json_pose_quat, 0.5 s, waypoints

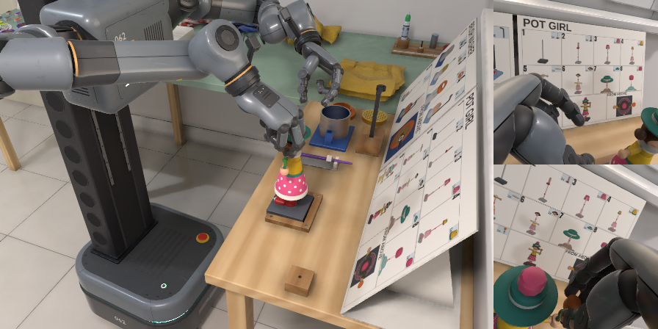R 570 -148 210, 5 17 -98, 98 -18 2, 11, tips 17 32 123, 25 61 125, 6 58 125, -13 42 57. L 557 48 207, 3 -74 -67, -100 -4 0, 19, tips 17 -21 123, 26 -71 125, 6 -43 75, -13 -40 67. Base. Camera 836 -779 680, -39 70 -60, 88 47 -3
{"right": {"position": [0.570, -0.148, 0.210], "rotation": [0.050, -0.763, -0.640, -0.074], "gripper": 0.011, "thumb": [0.017, 0.032, 0.123], "index": [0.025, 0.061, 0.125], "middle": [0.006, 0.058, 0.125], "ring": [-0.013, 0.042, 0.057]}, "left": {"position": [0.557, 0.048, 0.207], "rotation": [0.280, 0.659, -0.634, 0.293], "gripper": 0.019, "thumb": [0.017, -0.021, 0.123], "index": [0.026, -0.071, 0.125], "middle": [0.006, -0.043, 0.075], "ring": [-0.013, -0.040, 0.067]}, "base": [0.000, 0.000, 0.000]}

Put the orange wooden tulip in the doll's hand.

{"right": {"position": [0.569, -0.149, 0.197], "rotation": [0.050, -0.763, -0.640, -0.073], "gripper": 0.000, "thumb": [0.018, 0.039, 0.122], "index": [0.025, 0.057, 0.124], "middle": [0.006, 0.055, 0.123], "ring": [-0.013, 0.041, 0.057]}, "left": {"position": [0.557, 0.048, 0.206], "gripper": 0.020, "index": [0.026, -0.071, 0.124], "middle": [0.006, -0.044, 0.074]}}
